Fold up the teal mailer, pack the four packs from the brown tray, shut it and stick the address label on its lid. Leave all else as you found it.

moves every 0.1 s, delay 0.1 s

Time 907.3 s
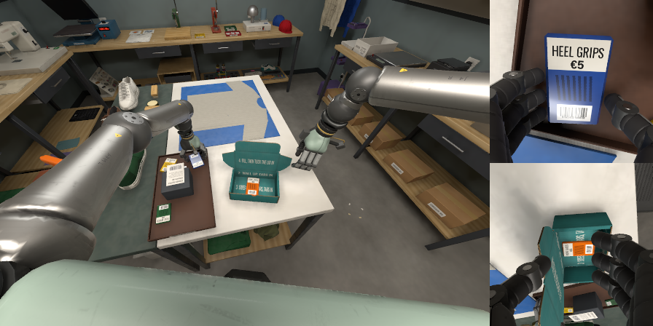C552 R550619353474597503491501400042t500469645i523529647m500529647r477529647e613529294 L433669396502600501410502457061t500544645i523464647m500466647r477467646e429565326 E506552

Lt500499500i500505500m500505500r500505500
Li500505500m500501500r500499500
Li500505500r500499500
Lt500496501i500501500m500501500r500501500
Lt500491500i500503499m500504499r500505499
Lt500486499i500506499m500506499r500507499
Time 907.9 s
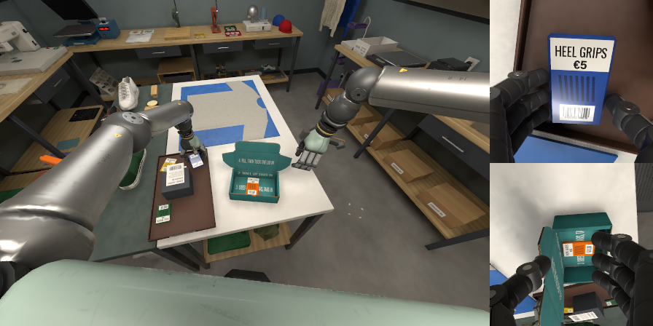C552 R550619353474597503491501400042t500469645i523529647m500529647r477529647e613529294 L433669396502600501410503457058t500545644i523469647m500469647r477470647e429565326 E506552

Lt500485499i500507499m500507499r500507499
Lt500485499m500507499
Lt500485499i500507499r500507499
L500505497
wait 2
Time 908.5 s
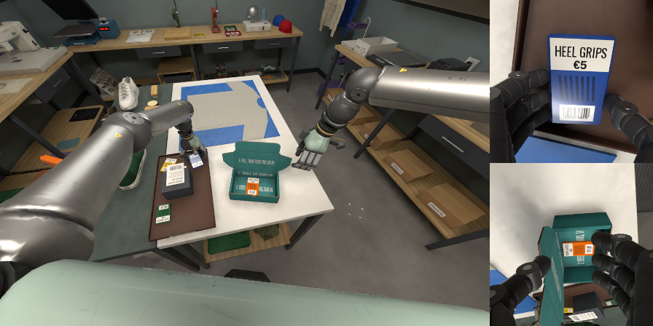C552 R550619353474597503491501400042t500469645i523529647m500529647r477529647e613529294 L433669396502600501410502457055t500544644i523470646m500470646r477471646e429566326 E506552

hold
L499494498
L499488497
L498478497
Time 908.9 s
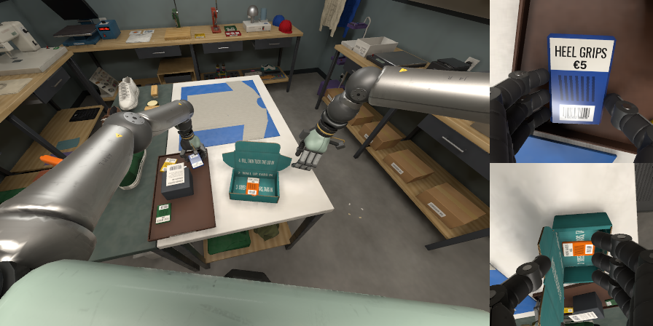C552 R550619353474597503491501400042t500469645i523529647m500529647r477529647e613529294 L433668396502600501410502457055t500543645i523469646m500470646r477471646e429565326 E506552

L500468495
L501457492500501499500
L504455485499503500500
L510466472499507500500
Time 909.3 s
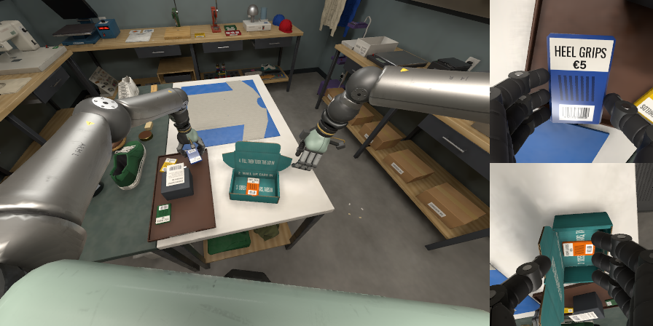C552 R551619352474597503491501400042t500469645i523529647m500529647r477529647e614528293 L433656394503600501410503457055t500543645i523469647m500470646r477471647e419554324 E506552

L517478459500511500500
L521489451500513501500
L525495449499514500500
L530499452499513500500
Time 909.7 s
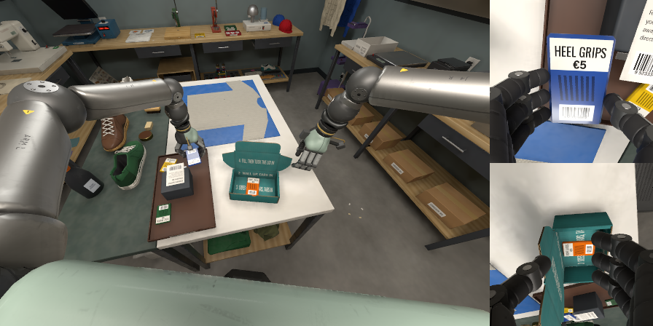C552 R551619352474597503491501400042t500469645i523529647m500529647r477529647e614529293 L440645379502600501404503471055t500543645i523469647m500470646r477471647e403545319 E506552

L536499456499512500500
L541499462499511500500e510498505
L546499467500510500500e519498509
L548499473500509500500e527500512
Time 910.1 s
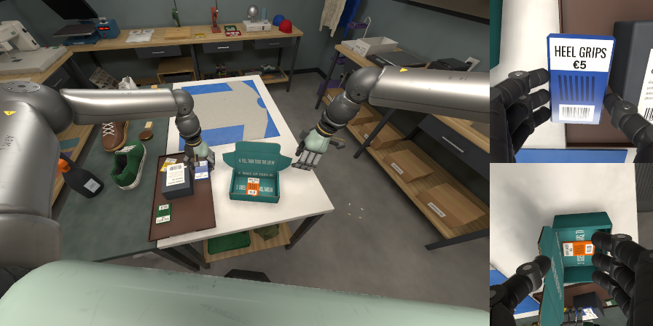C552 R551619353474597503491501400042t500469645i523529647m500529647r477529647e614529294 L455645361502600500401502489055t500543645i523469647m500470646r477471647e401544318 E506552

L550499477499508500500
L552498486500507500500
L555499493500506500500
L554500499500505500500
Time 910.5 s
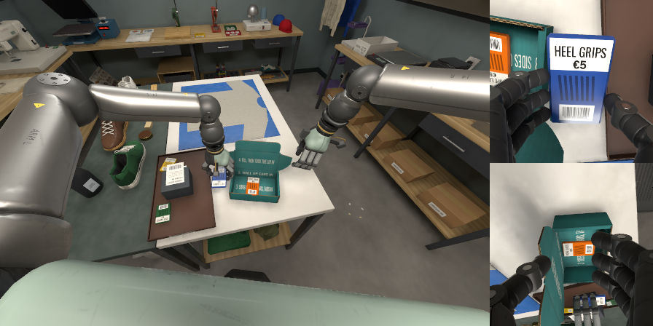C552 R551618353474597503491501400042t500469645i523529647m500529647r477529647e614528293 L477643352502600500400502501055t500543645i523469647m500470646r477471647e414543323 E506552

L555500501500505500500e554501510
L553501502500504500500
L550505503500504500500
L534522502500503500500
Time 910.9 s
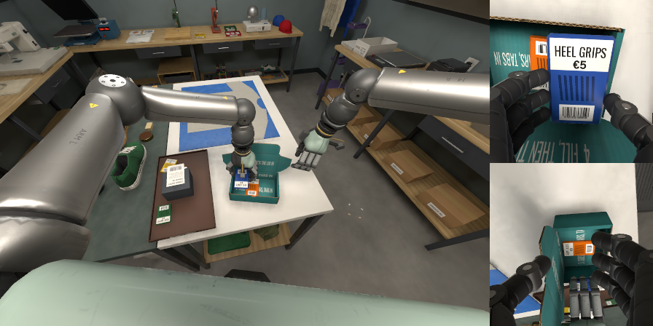C552 R550621353474596503491501400042t500469645i523529647m500529647r477529647e613529294 L500646353501600500400501508055t500543645i523469647m500470646r477471647e436547327 E506552

L515535502
L502539501
L498533501
L498524499
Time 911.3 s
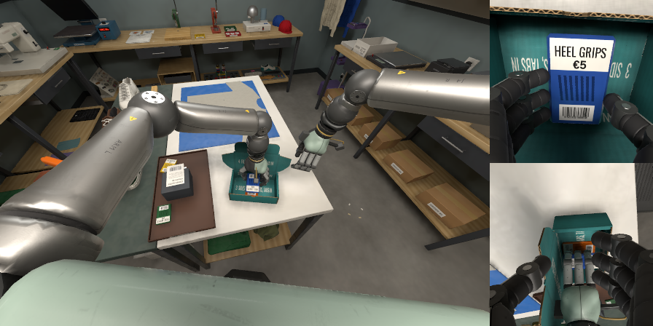C552 R550621352474596503491501400042t500469645i523529647m500529647r477529647e613529294 L509657354501600499401501511055t500543645i523469647m500470646r477471647e448555327 E506552

L499516499
L500508499
hold
hold
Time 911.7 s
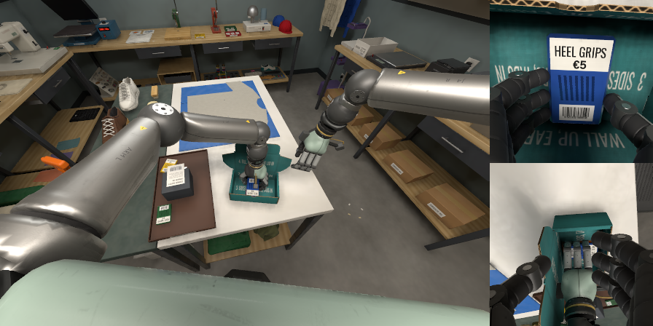C552 R550621352474597503491501400042t500469645i523529647m500529647r477529647e613529294 L510667354501600499401501511055t500543645i523469647m500470646r477471647e450561326 E506552

hold
hold
hold
L499499500
hold
